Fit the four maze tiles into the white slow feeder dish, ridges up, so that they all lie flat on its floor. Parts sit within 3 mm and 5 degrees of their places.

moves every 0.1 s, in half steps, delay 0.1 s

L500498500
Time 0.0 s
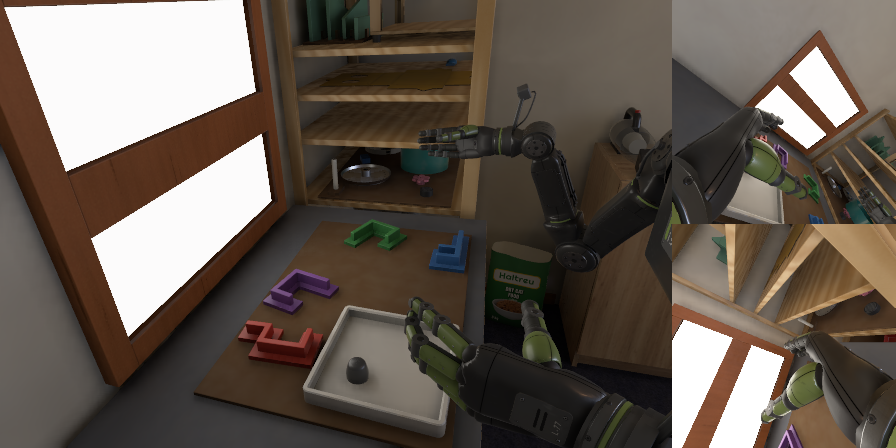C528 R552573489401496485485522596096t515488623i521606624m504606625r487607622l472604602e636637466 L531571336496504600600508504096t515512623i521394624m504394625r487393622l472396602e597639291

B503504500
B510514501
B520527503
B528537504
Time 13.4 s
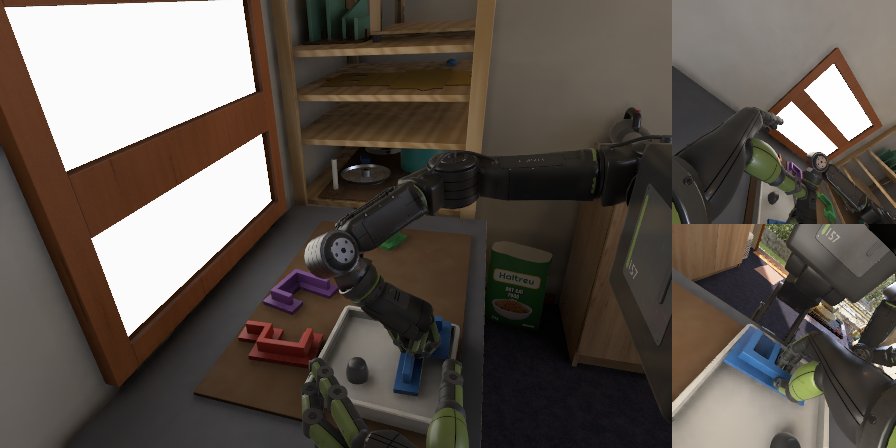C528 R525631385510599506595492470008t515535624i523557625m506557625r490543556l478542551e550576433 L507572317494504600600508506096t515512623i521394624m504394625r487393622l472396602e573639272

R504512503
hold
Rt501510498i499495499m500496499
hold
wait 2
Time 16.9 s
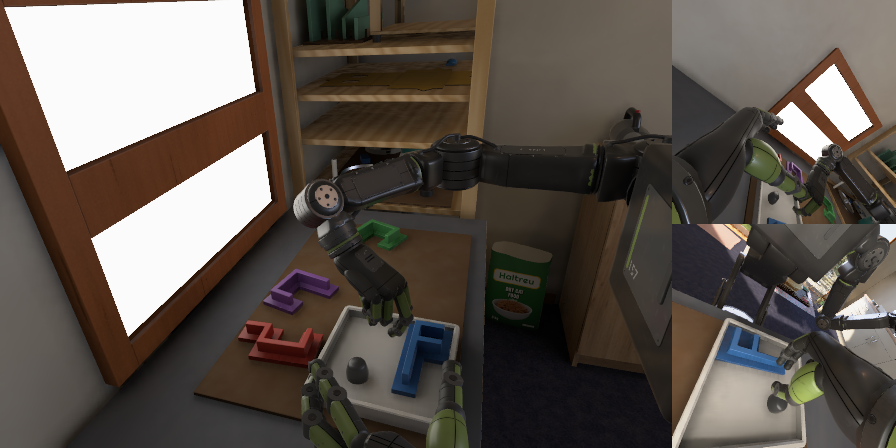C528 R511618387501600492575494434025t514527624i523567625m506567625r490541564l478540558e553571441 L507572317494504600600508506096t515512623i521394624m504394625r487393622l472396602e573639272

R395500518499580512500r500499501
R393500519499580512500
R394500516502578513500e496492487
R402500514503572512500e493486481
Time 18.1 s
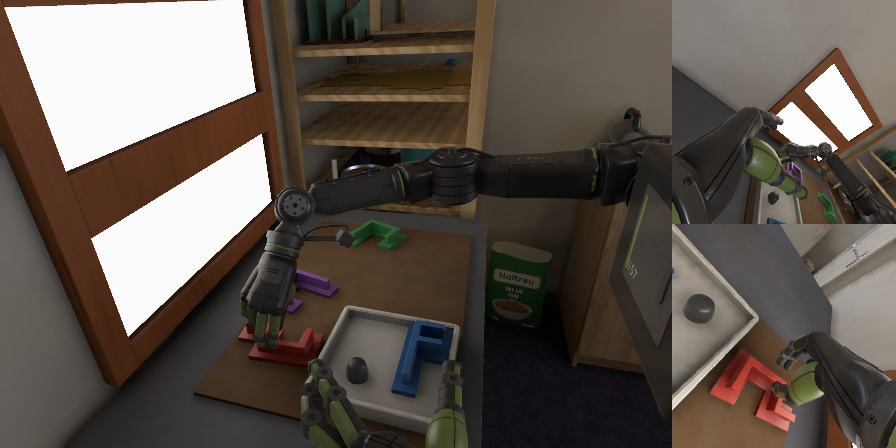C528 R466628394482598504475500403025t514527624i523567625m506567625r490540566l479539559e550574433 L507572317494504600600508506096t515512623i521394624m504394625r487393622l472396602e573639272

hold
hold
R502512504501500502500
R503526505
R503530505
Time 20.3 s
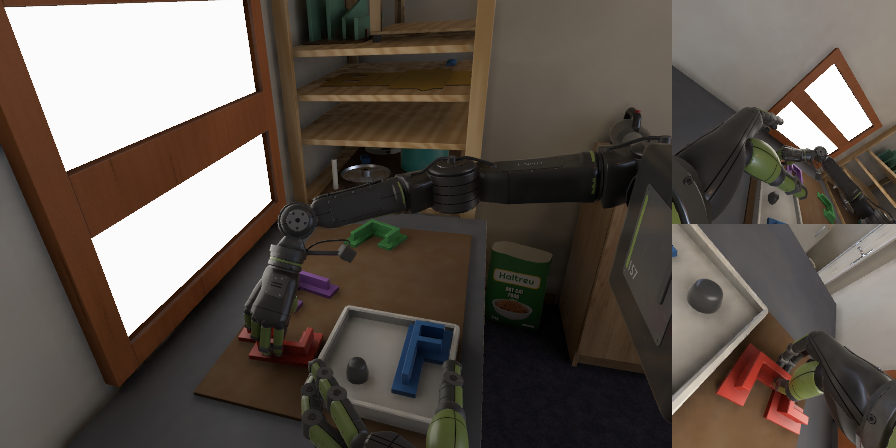C528 R466635395481598505475500403010t515533625i524558625m506558625r490540566l479539559e550578433 L507572317494504600600508506096t515512623i521394624m504394625r487393622l472396602e573639272

Rt501513496i499496499m499496498l501500497
R503484501i499495499m499495498r500500497
R503464501t501510497r500500497l501501497
R503442501501504502500i499494498
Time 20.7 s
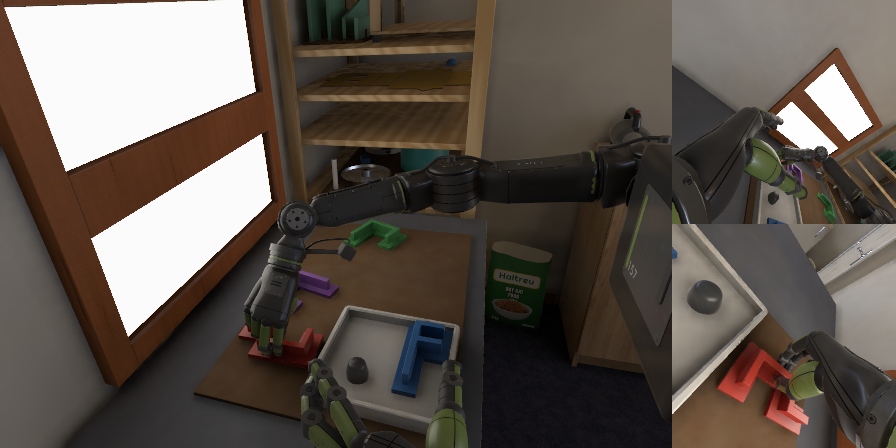C528 R466633395482598505475500403008t515536624i523559625m506559625r490540563l479539556e551578433 L507572317494504600600508506096t515512623i521394624m504394625r487393622l472396602e573639272

R509428500500510500500r500500497e504454527
R516434497500524500500r500501497l500500498e515446544 Le500500500
R524458490500544500500e522438554
R531480487500556500500e525434548
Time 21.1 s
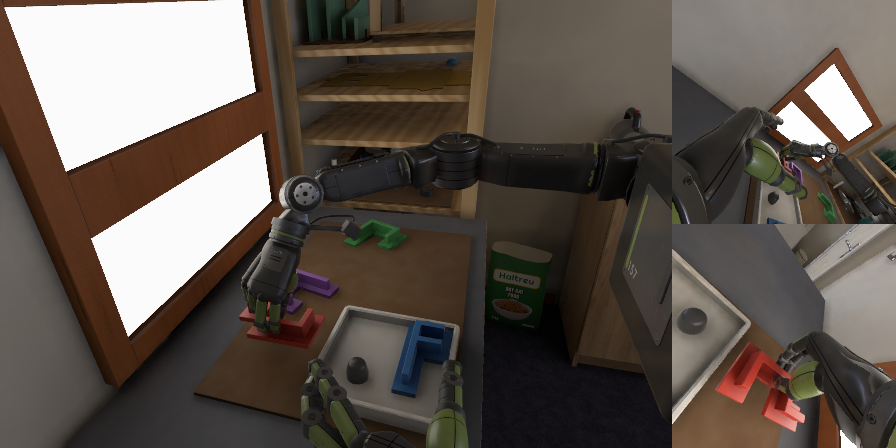C528 R468621394482598508463501407008t515536624i523559625m506559625r490540559l479540553e552569439 L507572317494504600600508506096t515512623i521394624m504394625r487393622l472396602e574639273

R535490485498558501500i499496499r500501498l500501498e519426526
R535496485497558499500
R533496486497558499500
R533496486497558499500t500510497i500495498r499501499l500501499e506428471
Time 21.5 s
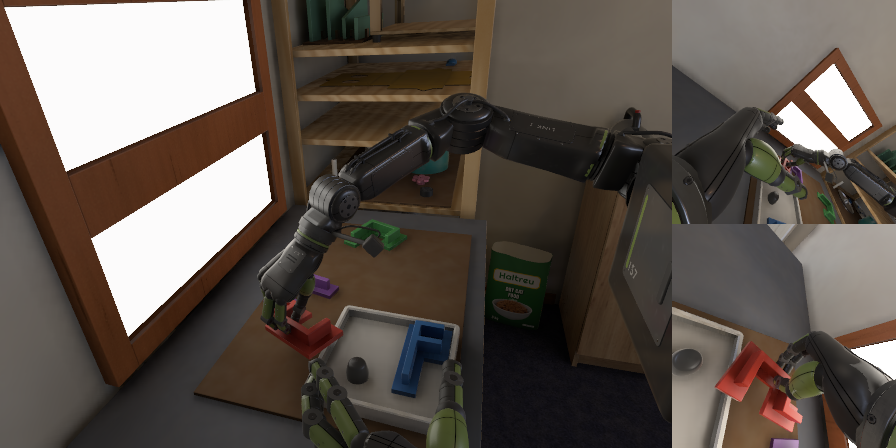C528 R475619392487598514428501431008t516536624i523559625m506559625r490541557l479541551e557553446 L507572317494504600600508506096t515512623i521394624m504394625r487393622l472396602e573639272

R531498487499558498500e500460473
R531498487500558500500e497492484
R534498488498566501500e492510488
R541496484498580501500e483506466
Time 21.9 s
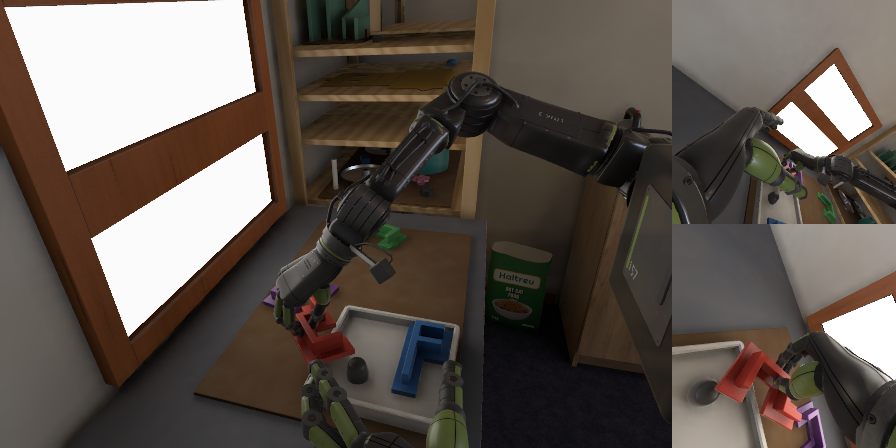C528 R482620389494598519406501467008t515536624i524559625m506559625r490542556l478542551e558544441 L507572317494503600600508506096t515512623i521394624m504394625r487393622l472396602e573639272

R545500483498586501500e481492443
R540506483500578500500
R531514487499560498500
R520522495499534498500
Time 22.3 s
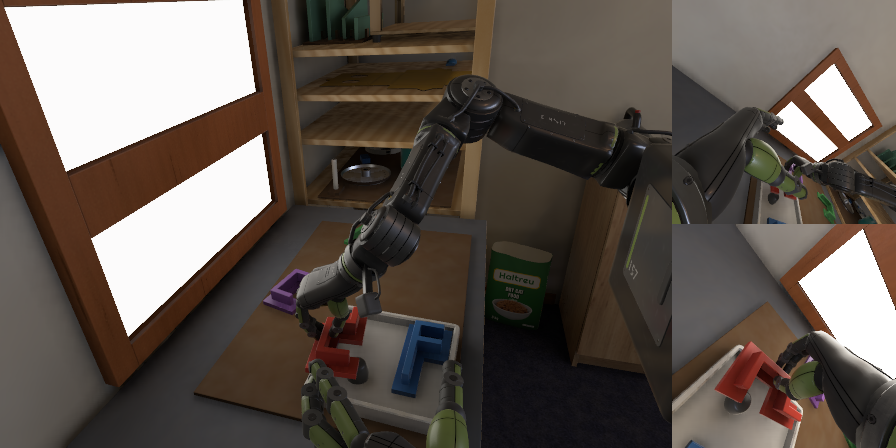C528 R491621385504598519403500523008t515536624i524559625m506559625r490542556l478542551e554544432 L507572317494503600600508506096t515512623i521394624m504394625r487393622l472396602e573639272

R509522500500514500500e490522489
R504512503
R503502501
hold
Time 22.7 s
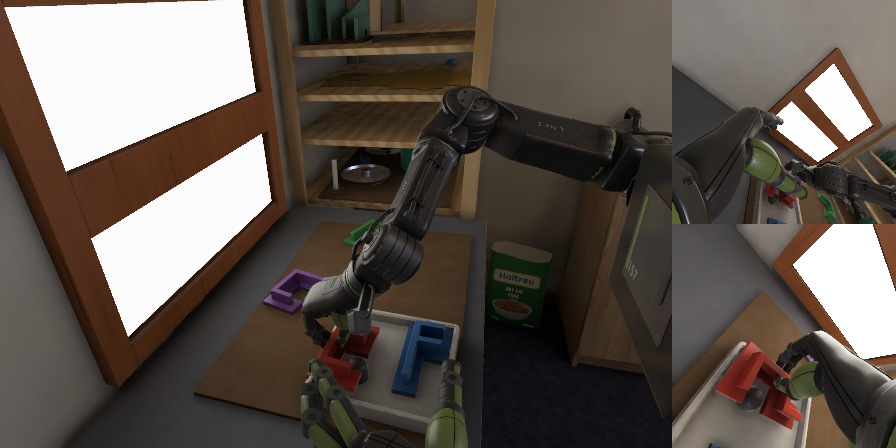C528 R492624385506598518406500534008t515536624i524559625m506559625r490542556l478542551e552547429 L507572317494504600600508505096t515512623i521394624m504394625r487393622l472396602e573639272

hold
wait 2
R504502500509502491500e493514486
R508506498516502483500e485532474
R508512498513502485500e487536482
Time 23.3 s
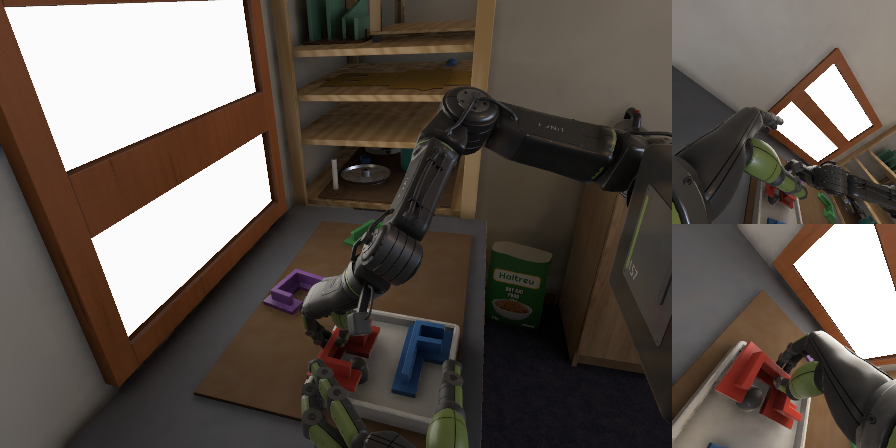C528 R492625385509598520406501534008t515536624i524559625m506559625r490542556l478542551e552548428 L507571317494504600600508506096t515512623i521394624m504394625r487393622l472396602e573639272

R504514500e493528495
R500514500500500500500e496524500
R498514501e496524500
R498514501e496524502
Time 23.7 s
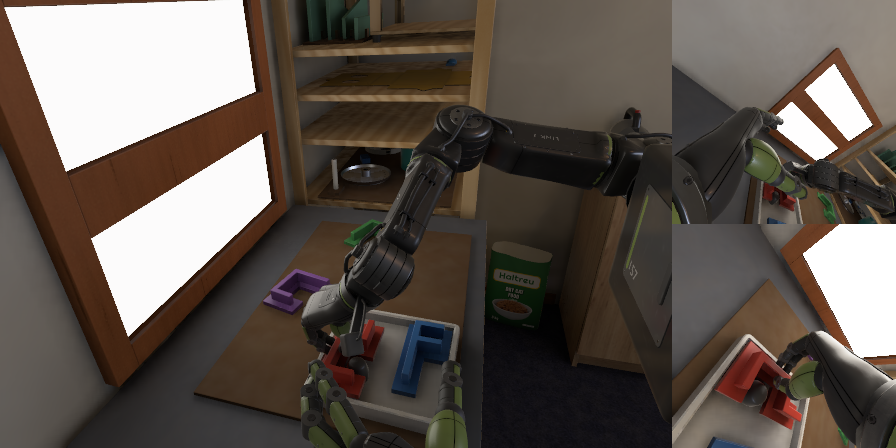C528 R493628385515596525406506535008t515536624i524559625m506559625r490542556l478542551e550555426 L507572317494503600600508506096t515512623i521394624m504394625r487393622l472396602e573639272

R500512500t499510497r500501499e496524502
R503510501e497522504
R503506501e499516503
R501502502e498512501
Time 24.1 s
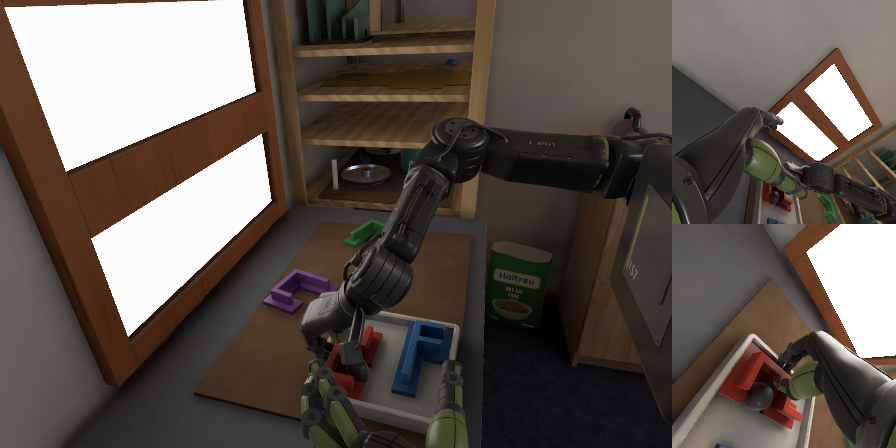C528 R493631385515596525406506535008t515536624i524559625m506559625r490543556l478542551e549560426 L507572317494504600600508506096t515512623i521394624m504394625r487393622l472396602e573639272

Re499504498
hold
hold
hold
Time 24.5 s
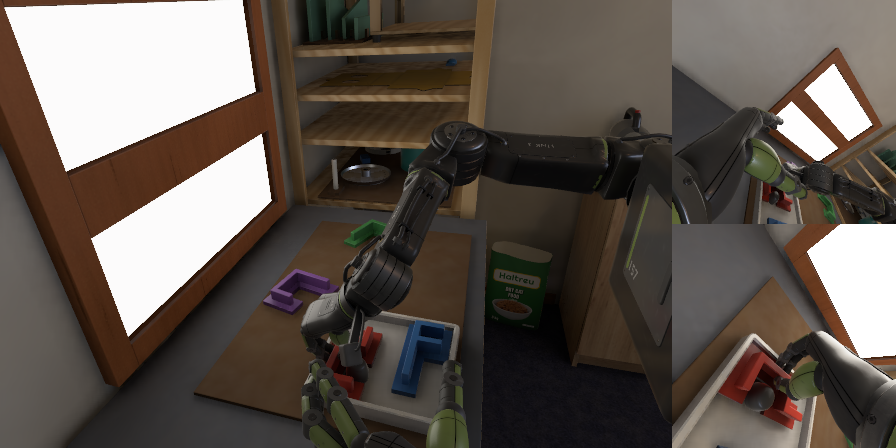C528 R493632385515596525406505535008t515536624i524558625m506559625r490543556l478542550e549561426 L507572317494503600600508506096t515512623i521394624m504394625r487393622l472396602e573639272

hold
hold
R503500501500502500500e499516503
hold
Rt500508497i499497499m500496498
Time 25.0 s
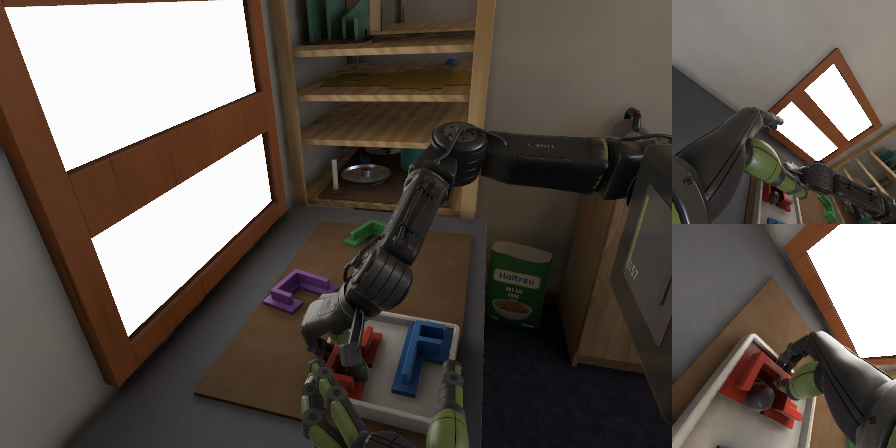C528 R493632385515596525407505535008t514536624i524558625m506559625r490543556l478542550e549562427 L507572317494504600600508506096t515512623i521394624m504394625r487393622l472396602e573639272

Rt500503500i500499500m500499500
R503498501t500499500i500501500m500501500e501508502
R503496501t500497500i500503500m500503500e500518504
R504492503t500496500i500505500m500505500e501514506
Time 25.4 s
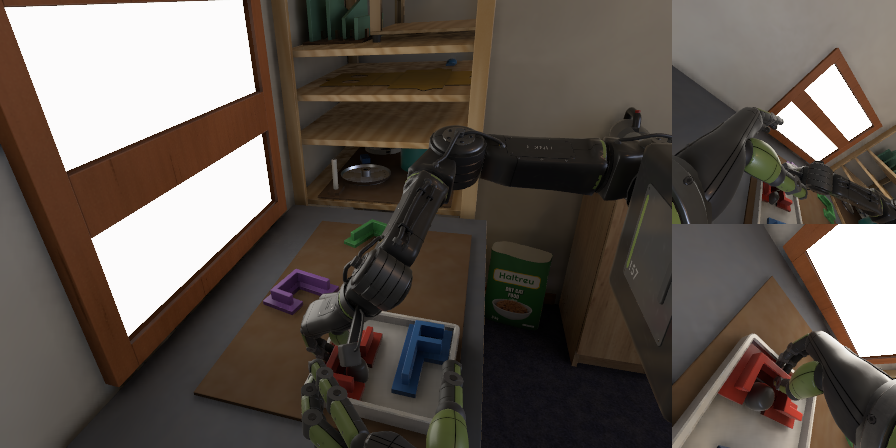C528 R493632385515596525407505536010t514535625i524559625m506559625r490543556l478542550e549563427 L507572317494503600600508506096t515512623i521394624m504394625r487393622l472396602e573639272

R503474501e501508506 Le504498503
R503460501t500494500i500504500m500505500r500500501l500500501e501504506
R497442508501494502500i500503500r500498504l500499503
R494442519498486501500i500503500m500503500r500497505l501497504
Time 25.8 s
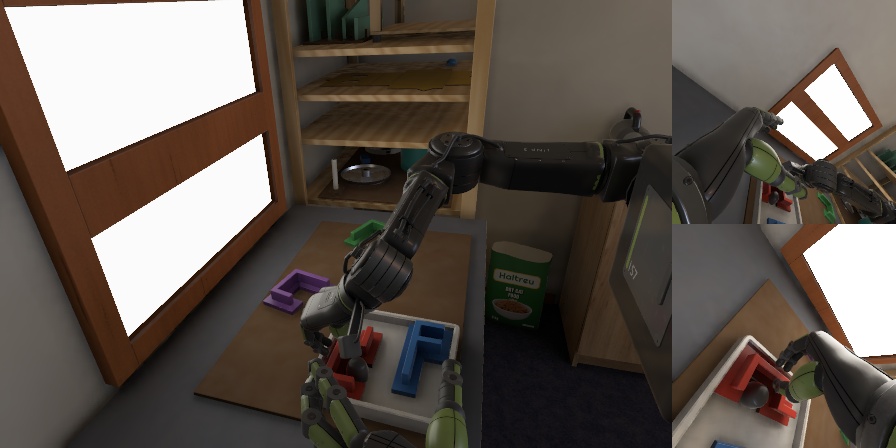C528 R493627385515596525407505535019t514530625i524564625m506564625r490543556l478542551e549565429 L507571317494504600600508506096t515512623i521394624m504394625r487393622l472396602e573638272

R483456539496468502500t501498500r500498506l500499504
R473476558497452504500l500499503
R462492577496438502500l500500502
R457496585495428503500r500500502l501500502
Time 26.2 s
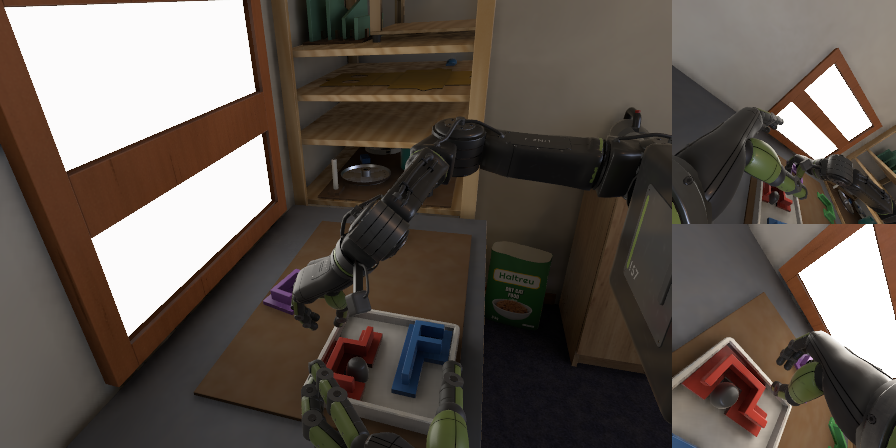C528 R488618392508596527401505514025t515527625i524567625m506567625r490540562l478540555e553562440 L507572317494503600600508506096t515512623i521394624m504394625r487393622l472396602e573639273

R457498585495428503500r500500502e547512584
R460498582494432501500r500500502l501500502e542508564
R463498574494436501500r500500502e526514541
R464498568494442501500l500500502
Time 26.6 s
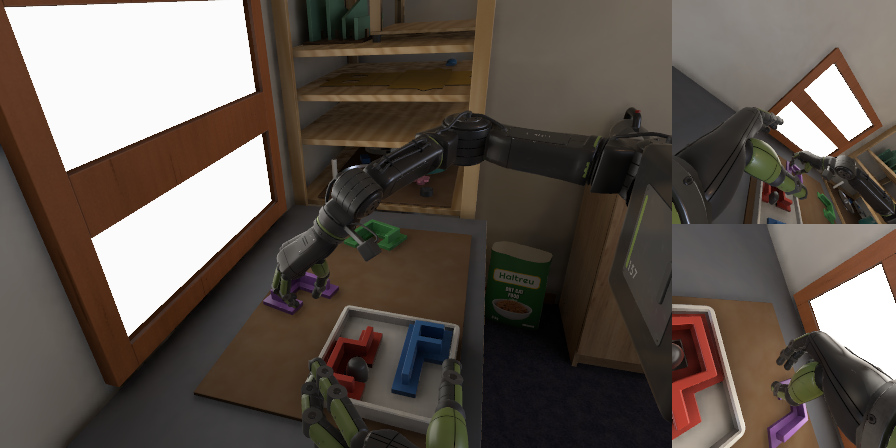C528 R479618409495597523407504463026t515526625i524567625m506567625r490540564l479540557e562564457 L507571317494504600600508506096t515512623i521394624m504394625r487393622l472396602e573639272

R466500568496446500500
R466502568496446502500l500500501
R468504562496446502500
R476520547497458499500
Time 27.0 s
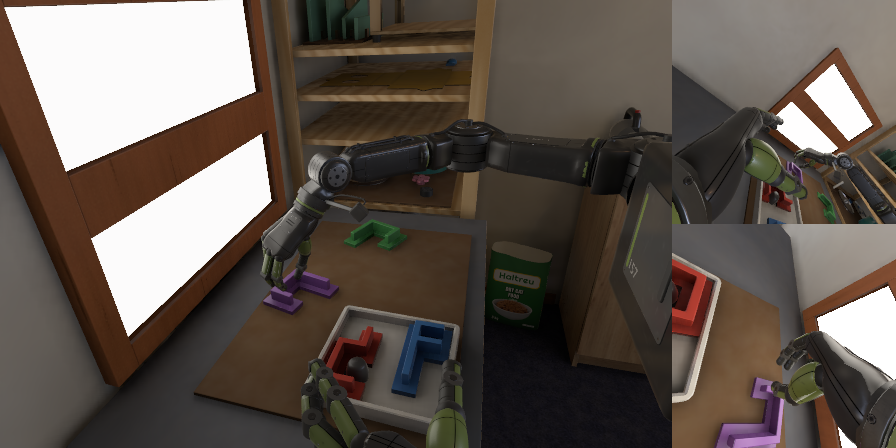C528 R470619424487598515429502429026t515526625i524567625m506567625r490540566l478539559e563570459 L507572317494504600600508506096t515512623i521394624m504394625r487393622l472396602e574638273

R485536529500472500500
R494540516500486500500
R499530507
R504516503501498502500
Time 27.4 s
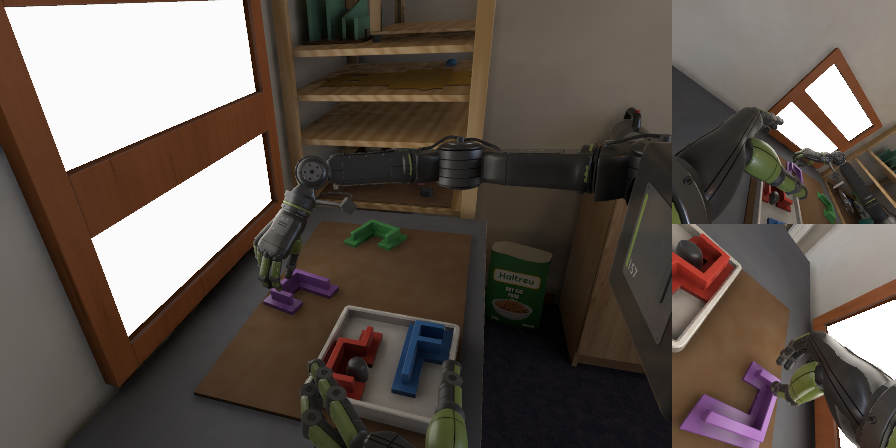C528 R466625430485598510447500415026t515526625i524567625m506567625r490540566l478539559e558576451 L506572317494504600600508506096t515512623i521394624m504394625r487393622l472396602e574638273

R503504501
hold
hold
hold
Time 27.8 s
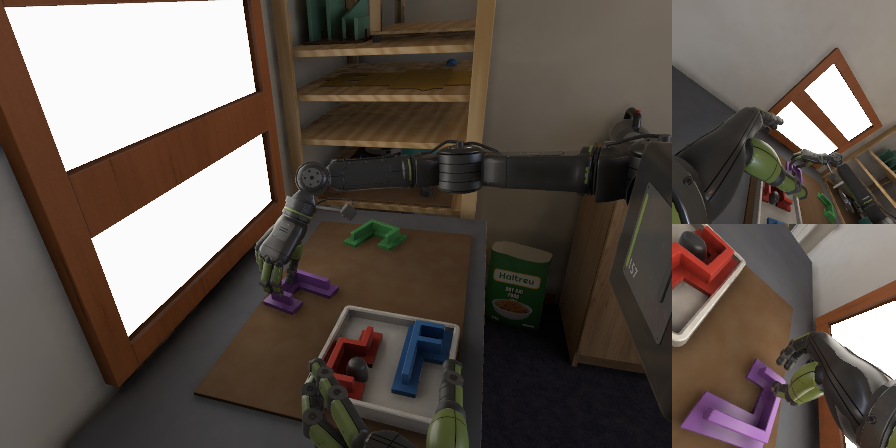C528 R466628431484598510448500415026t515526625i524567625m506567625r490540566l478539559e558577451 L507572317494504600600508506096t515512623i521394624m504394625r487393622l472396602e574638273

R499514503
R497528504
R499532503
R501524502
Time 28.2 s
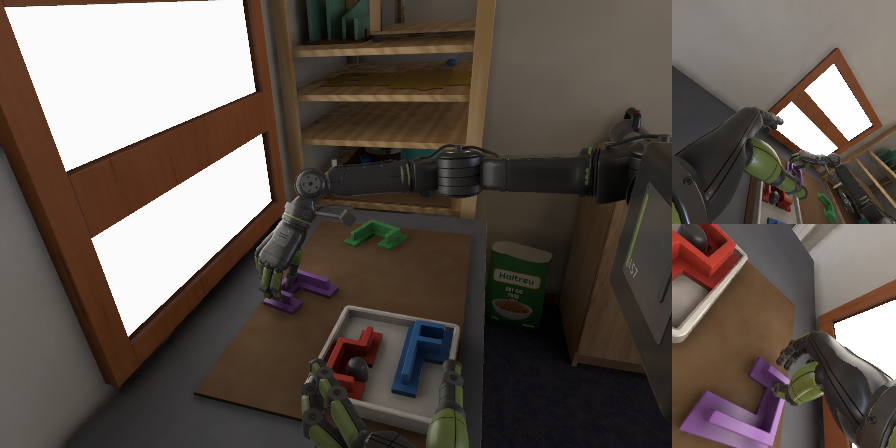C528 R465632431484598510448500415026t515526625i524567625m506567625r490540566l478539559e558579449 L507572317494504600600508506096t515512623i521394624m504394625r487393622l472396602e574638273

R503514501
hold
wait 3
Rt500506500i500497501m500496500
hold
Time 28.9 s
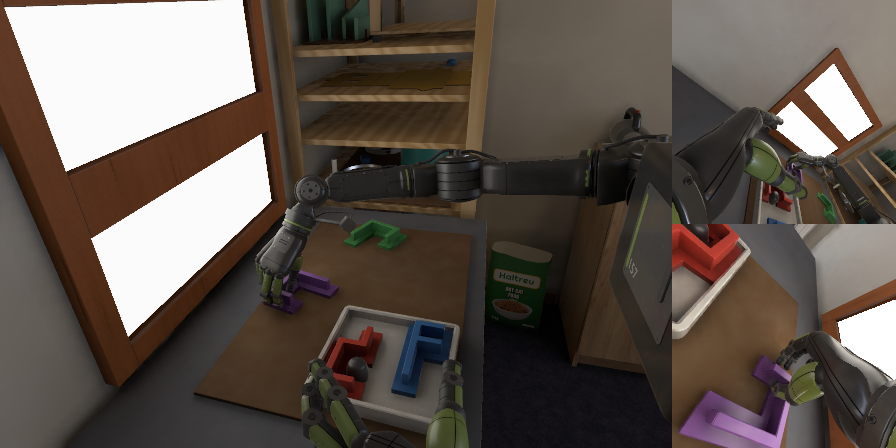C528 R465634431484598510447500415026t515526625i524567625m506567625r490540566l478539559e557581448 L507572317494504600600508506096t515512623i521394624m504394625r487393622l472396602e574638273

Ri500496500m500496500
Rt500505500i500494500m500495500
R503498501t500505500i500494500
Rt500505500i500495500m501495500
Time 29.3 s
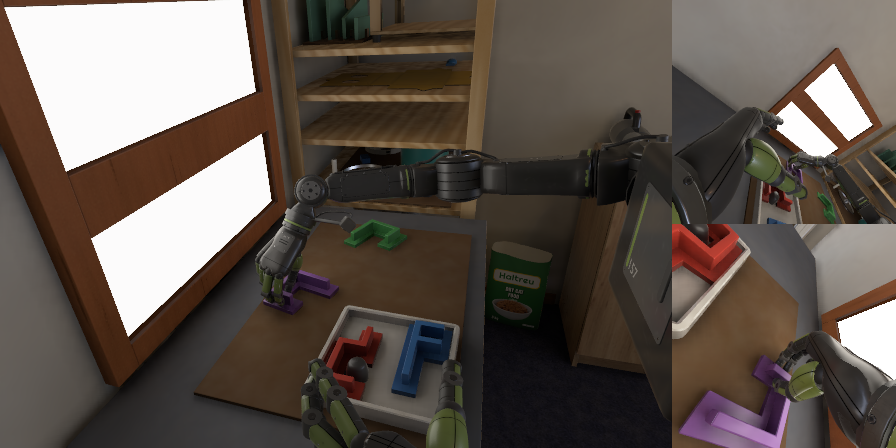C528 R465634431484598510447500415015t515533625i524562625m506562625r490540566l478539559e557581448 L507572317494504600600508506096t515512623i521394624m504394625r487393622l472396602e574638273

Rt500505500i500494500m501495500
Rt500502499i500498499m501500500
Rt500506498i499496499m499499499
Rt501511496i499495498m499497498r500500497l501500497
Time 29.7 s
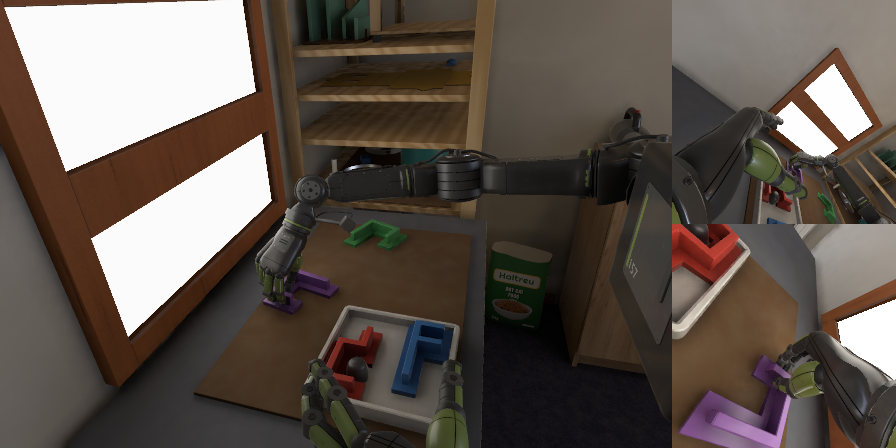C528 R465634431484598510447500415009t515534625i524558626m507559626r490540566l478539559e557581448 L507572317494504600600508506096t515512623i521394624m504394625r487393622l472396602e574638273

Rt501513496i499494498m499495498
Rm500495498r500500497
R503486501t501512496i499493498r500500497l501500498
R503466501m500495498l501500498
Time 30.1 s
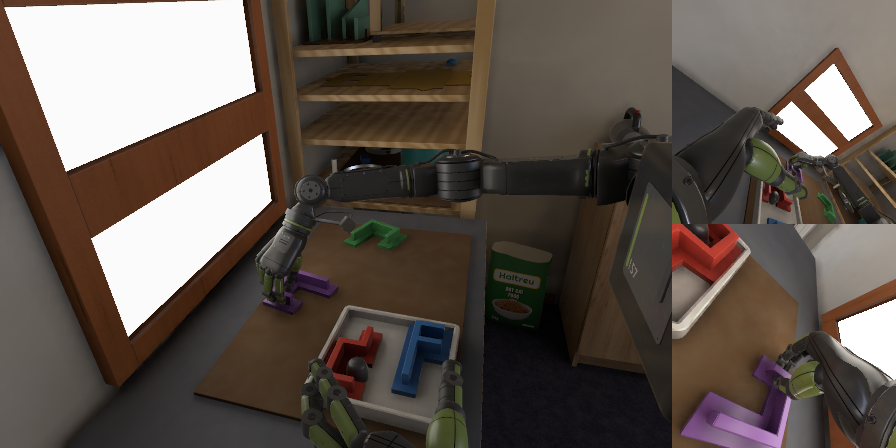C528 R465635431484598510447500415008t515536624i524558626m506559625r490540563l479539557e557581448 L507572317494504600600508506096t515512623i521394624m504394625r487393622l472396602e574638273

R504444500500502500500r500500497l500500498
R507428496500506500500t502513496r500500497l500500498e509458522
R517432489500518500500e517458540
R531454481502532499500r500501497l500501498e535472554
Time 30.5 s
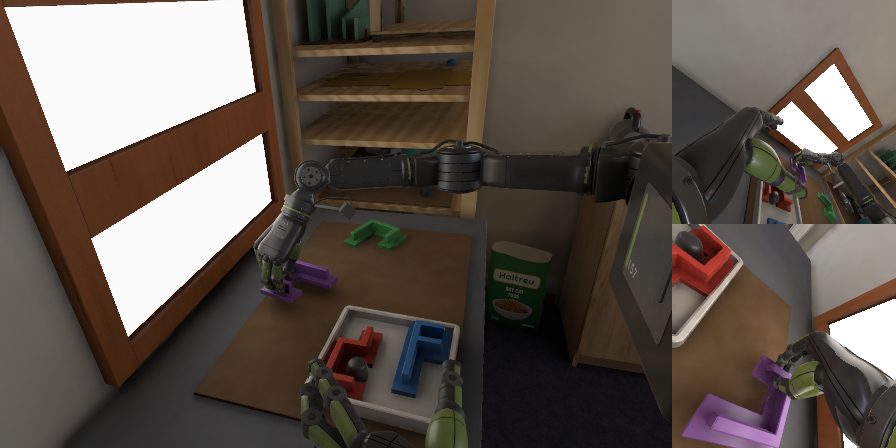C528 R466625431484598510446500416008t515535625i524558626m506559625r490540560l479539554e558575451 L507572317494504600600508506096t515512623i521394624m504394625r487393622l472396602e574639273

R540474472500542500500e538472555
R546486467500550500500
R552494461499556498500r500501499l500501499
R553496459497558499500e519482520
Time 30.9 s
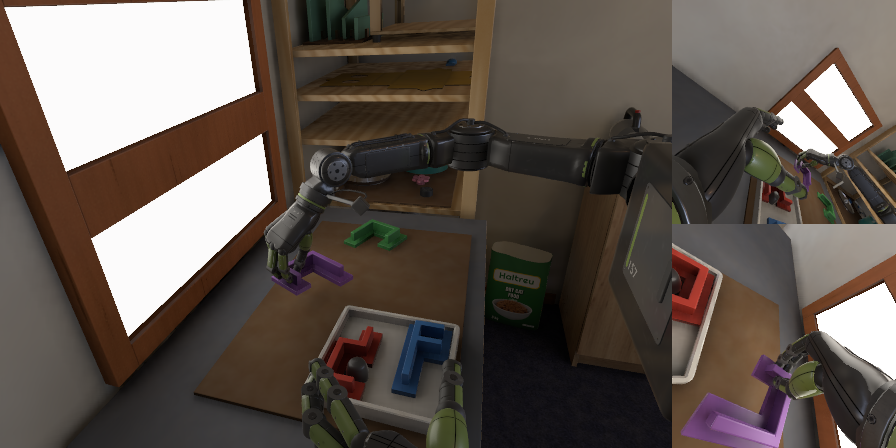C528 R473618426488598516424502435008t515535625i524558626m506558625r490541557l479540552e566568462 L507572317494504600600508505096t515512623i521394624m504394625r487393622l472396602e574639273

R556500455498562501500e506514508
R560498453500568500500r499501499l500501499e494532496
R561494452498572501500e481522480 Le500500500
R563496451498576501500
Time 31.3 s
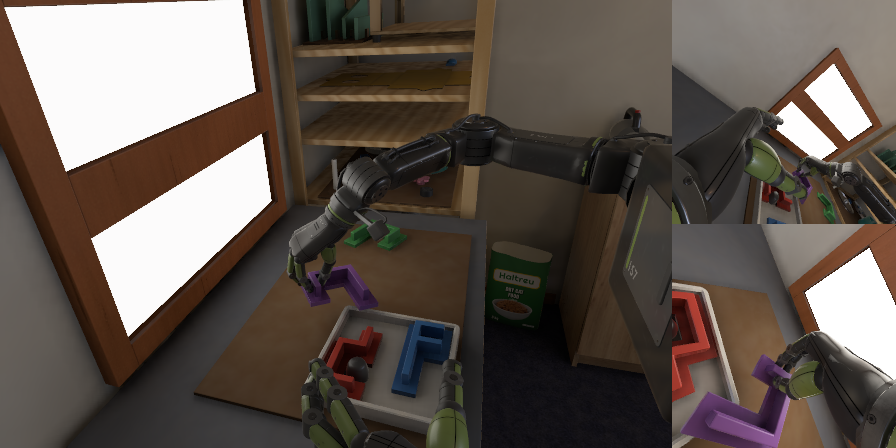C528 R485618417496598519403501475008t515535625i524558626m506558625r490542557l478541551e568569465 L507571317494504600600508505096t515512623i521394624m504394625r487393622l472396602e573639272

R562500454500574500500
R552510461501560497500e463494456
R536518474501540497500e474494464
R519522489499522498500e485500478
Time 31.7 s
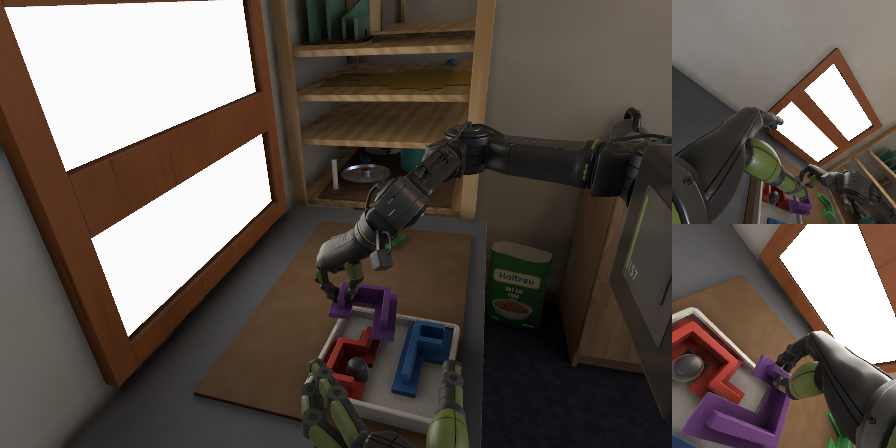C528 R498619407505598518403500525008t515535625i524558626m506558625r490542556l478542551e562570457 L507572317494504600600508506096t515512623i521394624m504394625r487393622l472396602e573639272

R510522497e493508490
R504512500e498508496
hold
hold
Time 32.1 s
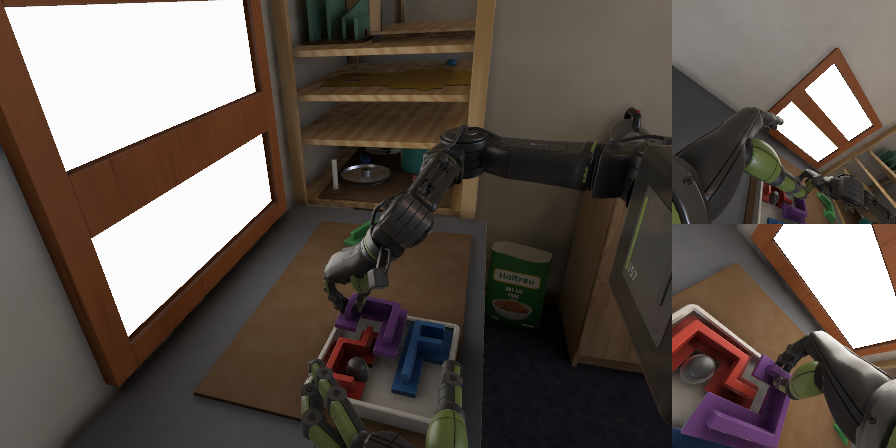C528 R500624406507598518406501534008t515535625i524558626m506558625r490542556l478542551e560571455 L507572317494504600600508505096t515512623i521394624m504394625r487393622l472396602e573639272

hold
hold
R501510502496504493500
R500522500493506486500
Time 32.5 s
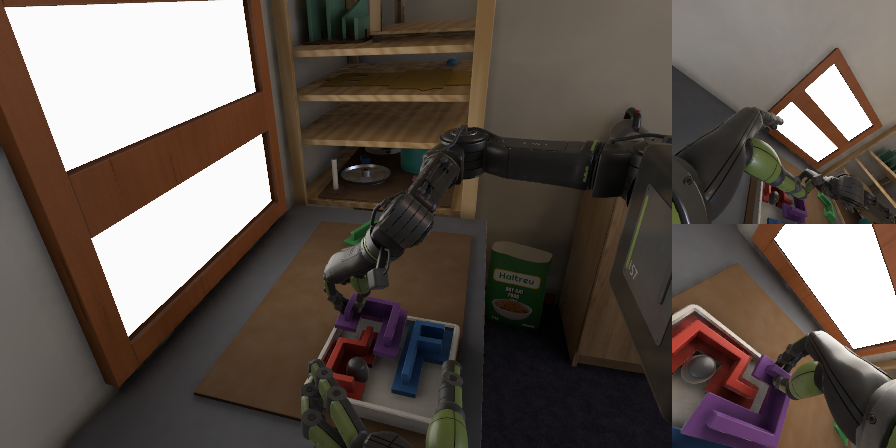C528 R500623405507598518406501534008t515535625i524558626m506558625r490542556l478542551e560571455 L507572317494504600600508506096t515512623i521394624m504394625r487393622l472396602e573639272

R502524499493504490500
R503518501496502497500
R502514504
R501514506
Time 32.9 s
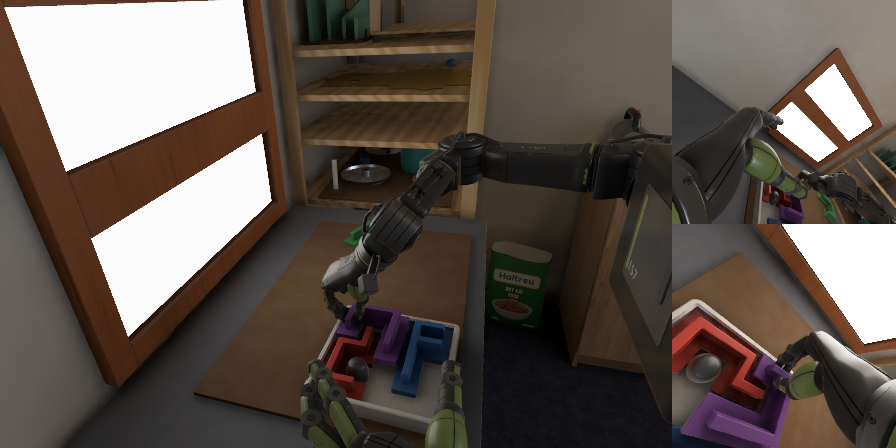C528 R500628405514598514407508537008t515535625i524558626m506558625r490542556l478542551e560574454 L506572317494504600600508506096t515512623i521394624m504394625r487393622l472396602e573639272

R500514504
R502512504
R501508502
R501506502
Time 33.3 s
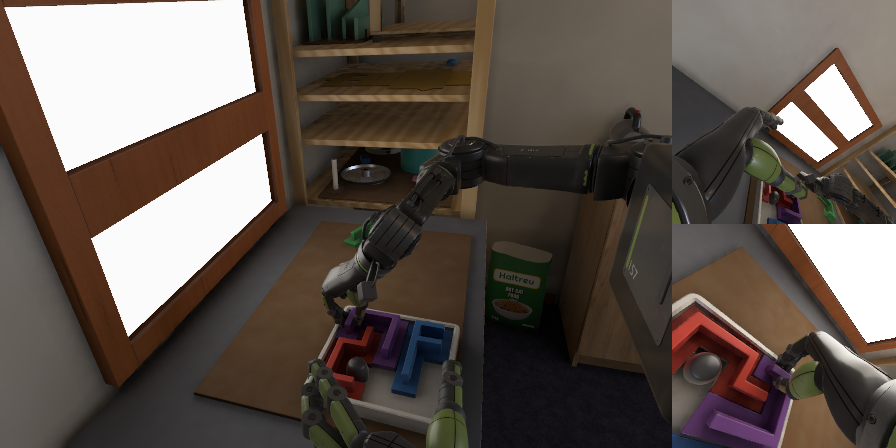C528 R500632406514598514407508537008t515535625i524558626m506558625r490542556l478542551e560575454 L507572317494504600600508506096t515512623i521394624m504394625r487393622l472396602e573639272

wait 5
Rt501507498i499497499m500498499
Rt500499500i500499500m500499500
R503498501t500498500i500502500m500502500
R503492501t500496500i500504500m500505500
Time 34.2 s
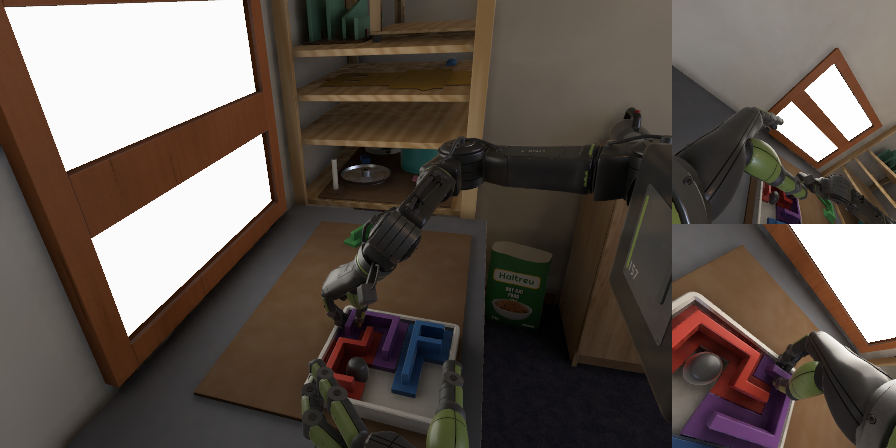C528 R500633406514598514407508537010t515533625i524558626m506558625r490542556l478542551e560576454 L507572317494504600600508506096t515512623i521394624m504394625r487393622l472396602e573639273

R503474501t500495499i500508499m500508500r500499502l500499501
R502452504t500500499i500503499m500502500r500498503l500500503
R504438513500502500500t500495500i500507500m500505501r500499506l501498505
R507436528t500496500l501499503e509464518
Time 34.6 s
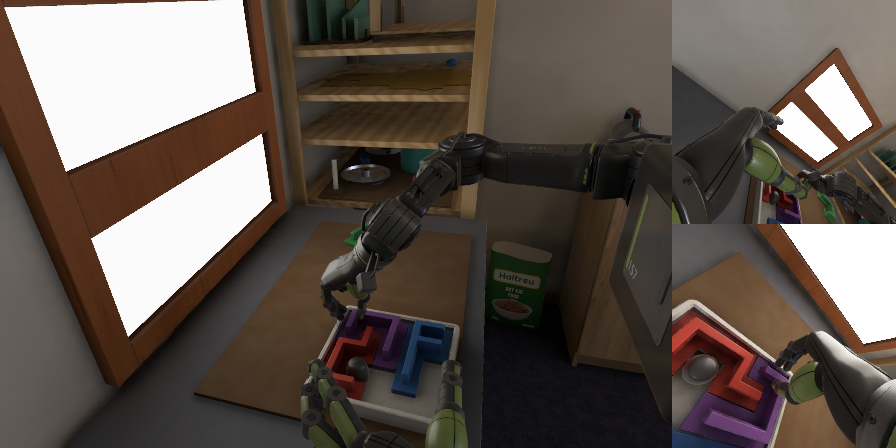C528 R500626406514598514407508537018t515530624i524563625m506564625r490540558l478542553e560574454 L507572317494504600600508506096t515512623i521394624m504394625r487393622l472396602e573639272

R511454555501506502500i499504500r500500503l501498505e523472533
R515476582501508502500m500501500r500500502e541486551
R516492601501510502500r500500502l501499503e551494560
R517498608501512502500r500500502l500500502
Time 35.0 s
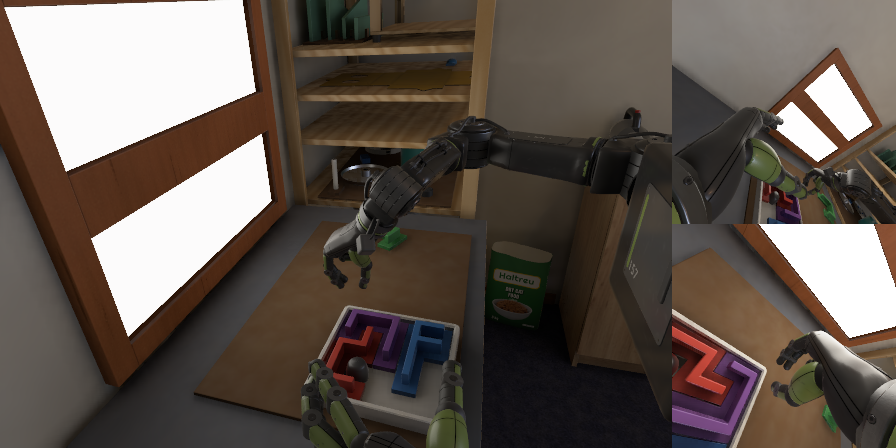C528 R502618419514598513409507541026t515526624i523568625m507567626r490540563l479539558e565568461 L507572317494504600600508506096t515512623i521394624m504394625r487393622l472396602e574638273

R518498609503512501500r500500502
R518498609503510501500r500500502l500500501
R518498611502510504500
R518498611502512504500e560498542
